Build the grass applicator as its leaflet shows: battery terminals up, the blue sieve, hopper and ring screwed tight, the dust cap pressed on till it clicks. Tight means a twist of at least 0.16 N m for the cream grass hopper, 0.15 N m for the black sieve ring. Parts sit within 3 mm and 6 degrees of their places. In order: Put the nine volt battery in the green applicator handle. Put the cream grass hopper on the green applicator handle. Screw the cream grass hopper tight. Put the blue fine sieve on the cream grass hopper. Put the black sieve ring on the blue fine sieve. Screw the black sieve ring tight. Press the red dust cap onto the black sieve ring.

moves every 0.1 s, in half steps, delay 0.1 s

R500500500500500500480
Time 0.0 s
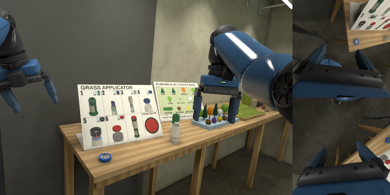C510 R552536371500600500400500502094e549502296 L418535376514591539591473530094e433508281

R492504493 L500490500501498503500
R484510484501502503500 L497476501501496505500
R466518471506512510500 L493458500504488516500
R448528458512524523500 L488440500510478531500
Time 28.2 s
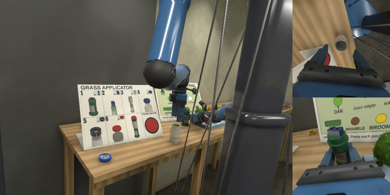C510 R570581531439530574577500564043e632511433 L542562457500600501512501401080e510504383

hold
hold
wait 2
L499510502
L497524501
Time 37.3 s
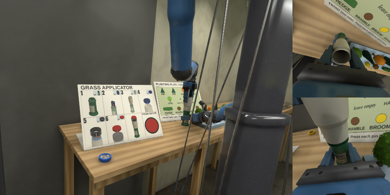C510 R570581531439530574577500564043e632511433 L572552528500600500584500554053e541501455

L500504500500612500500
L500504500500606500514
L500504500500566500510
L500504500500524500500
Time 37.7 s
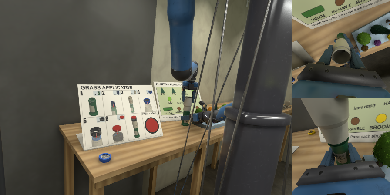C510 R570581531439530574577500564043e632511433 L572553528500600500599500488060e541501455

hold
L500498500500496500500
L500498500500476500500
L500498500500452500500
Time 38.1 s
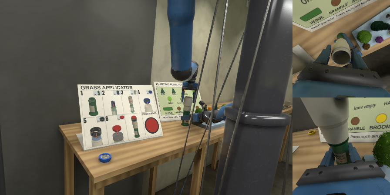C510 R570581531439530573577500564043e632511433 L572553528500600499600500493063e541501455

L500500500500422500500
L500500500500400500500
L500500500500390500500
L500500500500388500500
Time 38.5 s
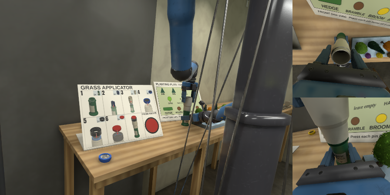C510 R570581531439530573577500564043e632511433 L572553528500600500581500559063e541501455

L500500500500388500500
L500500500500390500500
L500500500499390502500
L501500498499388502500
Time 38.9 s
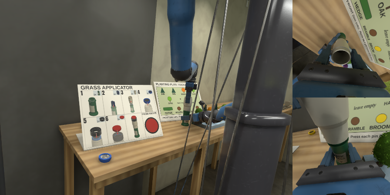C510 R570581531439530573577500564043e632511433 L572553528500600500509500600063e541501455

L501498498500388500500
L500500500500388500500
L499500502500388500500
L500500500500388500500
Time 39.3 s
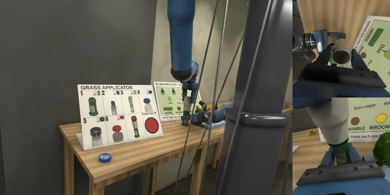C510 R570581531439530573577500564043e632511433 L572553528500600500430500572063e541501455

L500500500500388500500
L500500500500390500500
L500498500500390500500
L500498500500388500500
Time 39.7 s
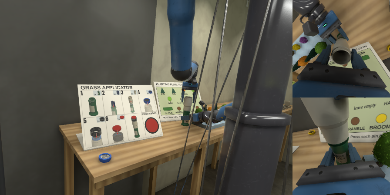C510 R570581531439530573577500564043e632511433 L572553528500600500400500495063e541501455

L500500500500388500500
L500500500500388500500
L500500500500390500500
L500500500500390500500
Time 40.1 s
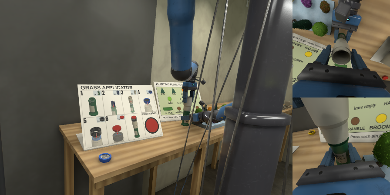C510 R570581531439530573577500564043e632511433 L572553528500600500438500421063e541501455

L500500500500388500500
L500500500500388500500
L500500500500388500500
L500500500500388500500
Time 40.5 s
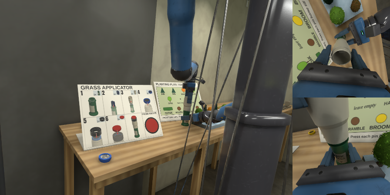C510 R570581531439530573577500564043e632511433 L572553528500600500519500402063e541501455

L500498500500388500500
L498498499502396501500
L498500499502436501500
L501500498500478500500
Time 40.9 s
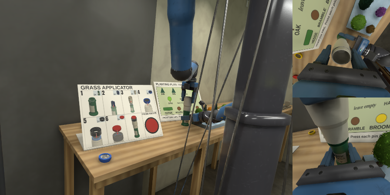C510 R570581531439530573577500564043e632511433 L572553528500600500578500437063e541501454

hold
hold
L500500500500502500460
L499500502500506500460
L500500500500524500460
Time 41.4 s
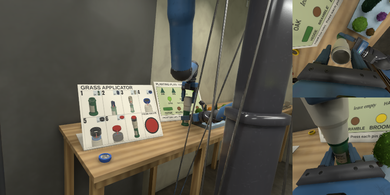C510 R570581531439530573577500564043e632511433 L572553527500600500578500438063e541501454

L500500500500548500500
L500500500500578500460
L500500500500600500490
L500500500500610500490
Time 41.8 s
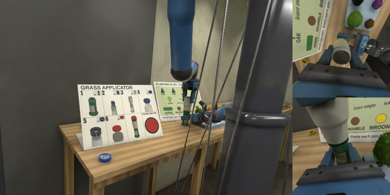C510 R570581531439530574577500564043e632511433 L572553528500600500542500409053e541501454

L500500500499612502490
L500500500499612502500
L500500500500612500500
L498500499500612500500
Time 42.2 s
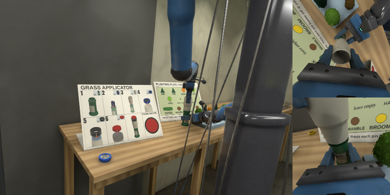C510 R570581531439530574577500564043e632511433 L572553528500600500460500409053e541501454

L500500500499610502500
L500500500499612502500
L500500500500612500500
L498500499500612500500
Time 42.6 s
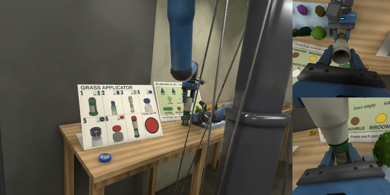C510 R570581531439530574577500564043e632511433 L572553528500600500405500470053e541501454

L500500500500612500500
L500500500500612500500
L500500500502612501500
L500500500502610501500
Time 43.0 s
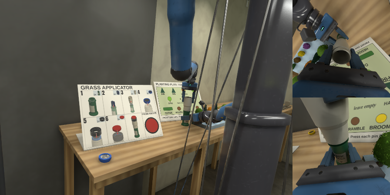C510 R570581531439531574577500564043e632511433 L572553528500600500415500553053e541501454

L500500500500610500500
L500500500500612500500
L500500500500612500500
L500500500500612500500
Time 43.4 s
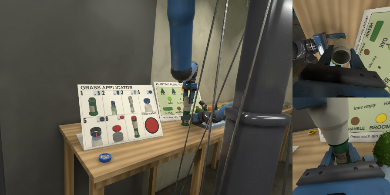C510 R570581531439531574577500564043e632511433 L572553528500600499483501599053e541501455

L500500500500612500500
L500500500500612500500
L500500500500612500500
L500500500500612500500
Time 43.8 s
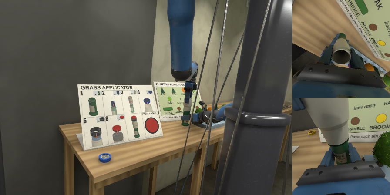C510 R570581531439531574577500564043e632511433 L572553528500600499563501577053e541501455

L500500500500612500500
L500500500500612500500
L500500500498604499515
L500500500498564499510
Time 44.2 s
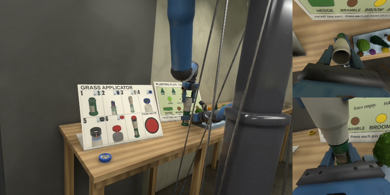C510 R570581531439530574577500564043e632511433 L572553528499600500600501504053e541501455

L500500500500522500500
hold
hold
hold
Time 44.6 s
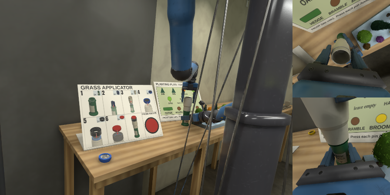C510 R570581531439530574577500564043e632511433 L572553528499600500599501485063e541501455

L500500500500496500500
L500500500500476500500
L501500498500452500500
L500498500500422500500
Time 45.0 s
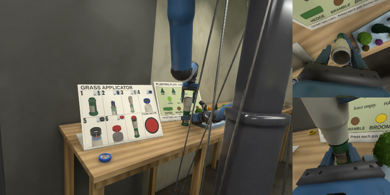C510 R570581531439530573577500564043e632511433 L572554528499600500600501504063e541501455

L500500500500400500500
L500500500500390500500
L500500500500388500500
L500500500500388500500
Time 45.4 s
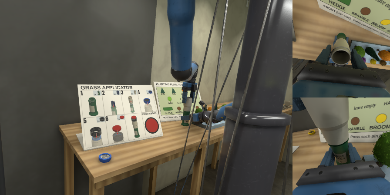C510 R570581531439530573577500564043e632511433 L572554528500600499566501575063e541501455

L500500500500388500500
L498498499500388500500
L500498500500390500500
L500500500500390500500
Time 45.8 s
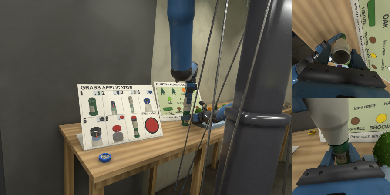C510 R570581531439530573577500564043e632511433 L572553528500600500488500599063e541501455

L500500500500388500500
L500500500500388500500
L500500500500388500500
L500500500500388500500
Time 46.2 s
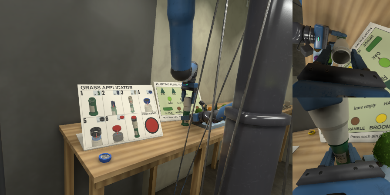C510 R570581531439530573577500564043e632511433 L572554528500600500417500555063e541501454

L500500500500390500500
L500500500500388500500
L500498500500388500500
L500498500500388500500
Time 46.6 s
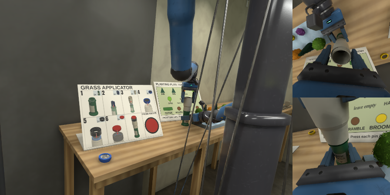C510 R570581531439530573577500564043e632511433 L572553528500600500407500464063e541501454

L500500500500390500500
L501500498500390500500
L500500500500388500500
L500500500500388500500
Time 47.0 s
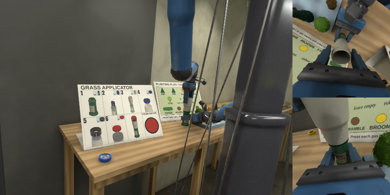C510 R570581531439530573577500564043e632511433 L572554528500600500456500410063e541501455

L500500500500388500500
L500498500500388500500
L500498500500388500500
L500500500500388500500
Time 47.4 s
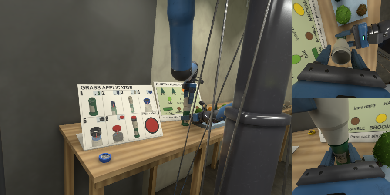C510 R570581531439530573577500564043e632511433 L572553528500600500539500408063e541501455

L500500500500398500500
L500500500500436500500
hold
hold
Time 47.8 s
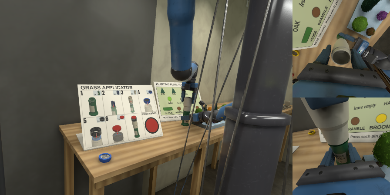C510 R570581531439530573577500564043e632511433 L572554528500600499578500438063e541501455

hold
L500500500502500501460
L500500500502504501460
L500500500500524500460
L500498500500548500500
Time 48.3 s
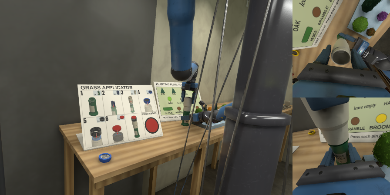C510 R570581531439530573577500564043e632511433 L572554528499600500576500435063e541501455

L500498500500576500460
L500500500500600500490
L500500500500610500490
L500500500500612500490
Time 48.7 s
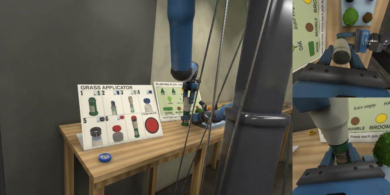C510 R570581531439530574577500564043e632511433 L572554528500600500523500403052e541501454

L500500500500612500500
L500500500500612500500
L500500500500612500500
L500500500500610500500
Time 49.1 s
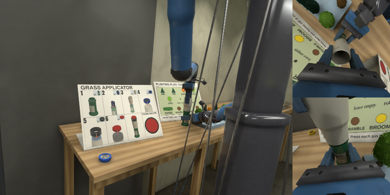C510 R570581531439530574577500564043e632511433 L572554528500600500441500419052e541501454

L500500500500612500500
L500500500500612500500
L500500500500612500500
L500500500500612500500
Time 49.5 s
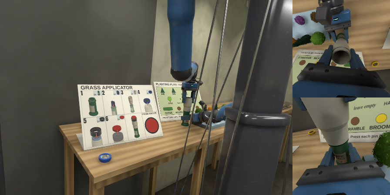C510 R570581531439530574577500564043e632511433 L572554528500600500400500491052e541501454

L500500500500612500500
L500500500500612500500
L500500500500610500500
L500500500500610500500
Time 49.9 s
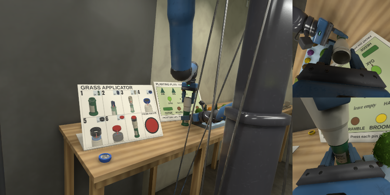C510 R570581531439530574577500564043e632511433 L572554528500600500428500569052e541501454

L500500500500612500500
L500500500500612500500
L500500500500612500500
L500500500500612500500
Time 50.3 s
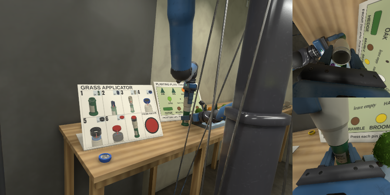C510 R570581531439530574577500564043e632511433 L572554528500600500504500600052e541501455

L500500500500612500500
L500500500500612500500
L500500500500612500500
L500500500500612500500
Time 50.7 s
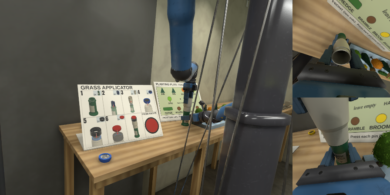C510 R570581531439530574577500564043e632511433 L572554528500600500578501563052e541501455

L500500500500612500500
L500500500500604500515
L500498500500564500511
L500498500500522500500
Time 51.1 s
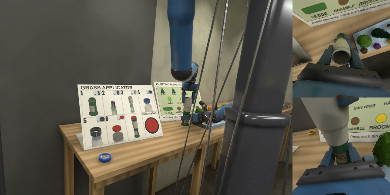C510 R570581531439530574577500564043e632511433 L572554528500600500599500489052e541501455

hold
hold
hold
hold
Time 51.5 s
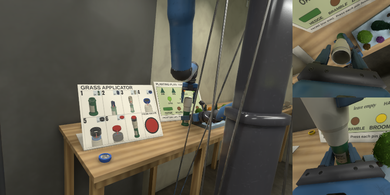C510 R570581531439530574577500564043e632511433 L572554528500600500599500485063e541501455

L498500499500492500500
L498500499500486500500
L500500500500484500500
L500500500500482500500
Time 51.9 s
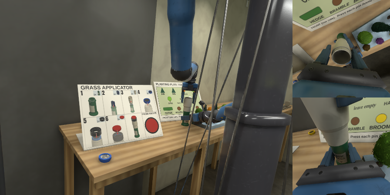C510 R570581531439530574577500564043e632511433 L572554528500600500600500492063e541501455

L501500498500482500500
L501500498500482500500
L500500500500476500500
L500500500500470500500
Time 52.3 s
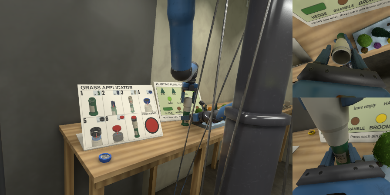C510 R570581531439530574577500564043e632511433 L572554527500600500600500507063e541501455

L500498500500466500500
L500498500500466500500
L500500500500466500500
L500500500500460500500
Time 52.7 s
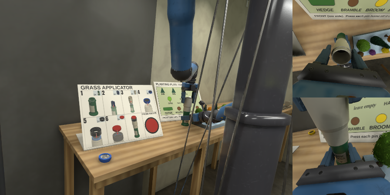C510 R570581531439530574577500564043e632511433 L572554527500600500595500532063e541501455

L500500500500436500500
L500500500500412500500
L500500500500400500500
L500500500500398500500
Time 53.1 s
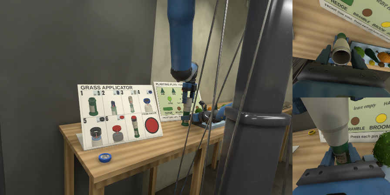C510 R570581531439530573577500564043e632511433 L572554528500600500565500576063e541501455

L500500500500396500500
L500498500500396500500
L500498500500398500500
L500500500500404500460
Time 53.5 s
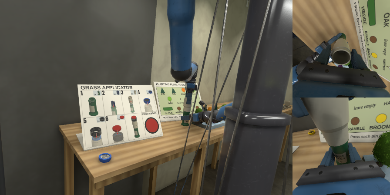C510 R570581531439530573577500564043e632511433 L572554528500600500491500600063e541501454

L500500500500440500460
L500500500500480500460
hold
hold
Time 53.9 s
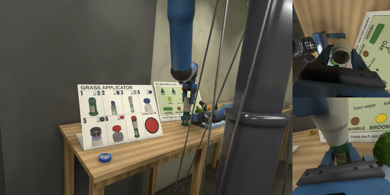C510 R570581531439530573577500564043e632511433 L572554528500600500456500590063e541501454

hold
hold
L500500500500500500460
L500500500500502500490
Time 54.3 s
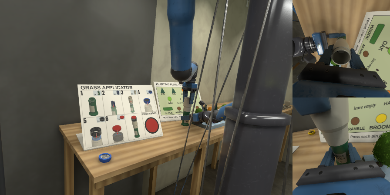C510 R570581531439530573577500564043e632511433 L572554528500600500456500590053e541501454

L500500500500506500490
L500500500500512500490
L500500500500514500500
L500500500500514500500
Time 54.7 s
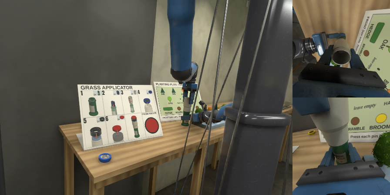C510 R570581531439530574577500564043e632511433 L572554528500600500462500592053e541501454

L500500500500514500500
L500500500500520500500
L500500500500546500500
L500500500500572500500
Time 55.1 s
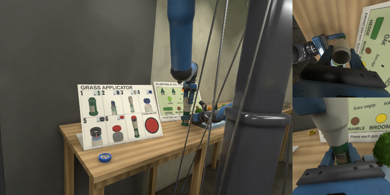C510 R570581531439530574577500564043e632511433 L572554528500600500477500597053e541501454

L500500500500582500500
L500500500499578502500
L500500500499550502500
L500500500500518500500
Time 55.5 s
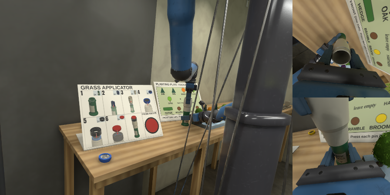C510 R570581531439530574577500564043e632511433 L572554528500600500533501594053e541501455

hold
hold
L500500500500514500500
L500500500500526500500
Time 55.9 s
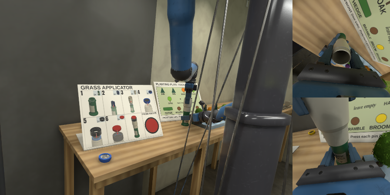C510 R570581531439530574577500564043e632511433 L572554528500600500540500592053e541501455

L500500500500530500500
L500500500500532500500
L500500500500532500500
L500500500500532500500
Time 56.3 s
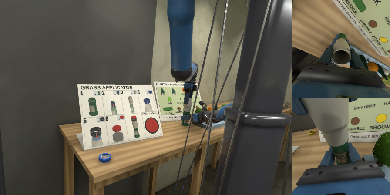C510 R570581531439530574577500564043e632511433 L572554528500600500558500581053e541501455

L500500500500532500500
L500500500500532500500
L500500500500532500500
L500500500500532500500
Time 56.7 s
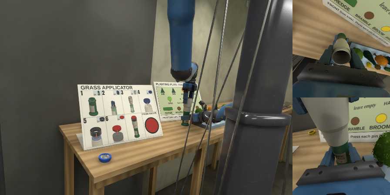C510 R570581531439530574577500564043e632511433 L572554528500600500578500562053e541501455

L500500500500532500500
L500500500500532500500
L500500500500532500500
L500500500500532500500
